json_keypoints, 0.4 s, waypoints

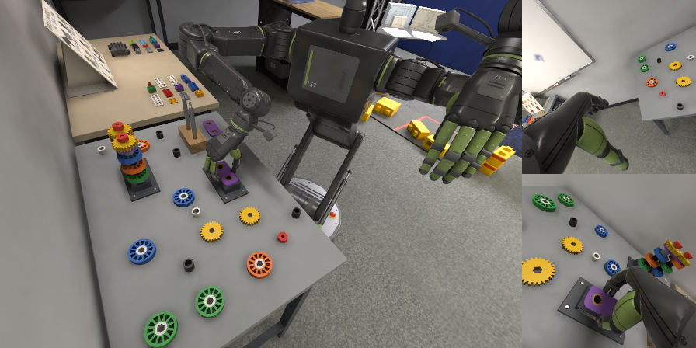R 502 -97 49, 0 0 -100, 92 -40 0, 39, tips 15 14 124, 24 68 126, 7 69 126, -10 41 57, -21 39 53. L 418 328 308, 0 0 -100, -100 0 0, 96, tips 15 12 123, 21 -106 124, 4 -106 125, -13 -107 122, -28 -104 102. Base. Camera 874 250 565, -60 -36 -71, -57 82 7
{"right": {"points": [501.7, -96.9, 168.5, 474.7, -85.3, 48.5, 529.0, -109.0, 48.6], "thumb": [14.5, 14.5, 124.4], "index": [24.2, 68.4, 125.6], "middle": [6.7, 68.9, 125.6], "ring": [-9.6, 41.4, 56.8], "little": [-20.8, 39.1, 53.3]}, "left": {"points": [418.1, 328.3, 427.8, 359.7, 328.0, 308.1, 475.7, 327.9, 307.6], "thumb": [15.1, 12.0, 123.1], "index": [21.1, -105.6, 124.2], "middle": [4.0, -106.2, 125.3], "ring": [-12.5, -106.9, 121.5], "little": [-28.1, -104.4, 102.2]}, "base": [0.0, 0.0, 0.000]}

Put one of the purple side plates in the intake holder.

{"right": {"points": [501.3, -97.3, 163.7, 481.0, -88.6, 43.7, 522.1, -106.5, 43.8], "thumb": [15.0, 27.4, 122.6], "index": [22.7, 62.8, 124.1], "middle": [6.4, 62.1, 123.5], "ring": [-9.7, 41.5, 56.4], "little": [-20.1, 39.1, 53.8]}, "left": {"points": [418.0, 328.3, 427.9, 359.6, 328.0, 308.1, 475.6, 327.9, 307.6]}}
